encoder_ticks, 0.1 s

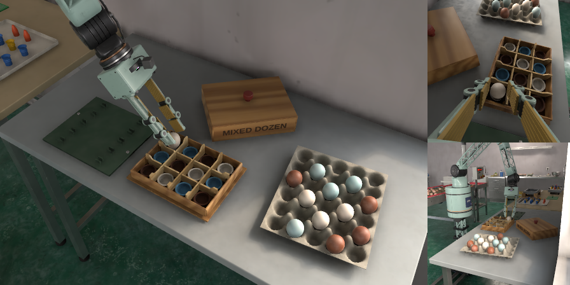R joints 15 51 110 -83 31 -35, 765 -372 66, 9 -56 -83, -99 -14 0, 45. Torso joints 230. Base. Camera 129 -903 876, 59 36 -72, 53 -85 1
2214,2626,3299,1100,2406,1651,45,230,0,0,2048

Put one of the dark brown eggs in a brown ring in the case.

2229,2603,3287,1155,2406,1575,45,230,0,0,2048
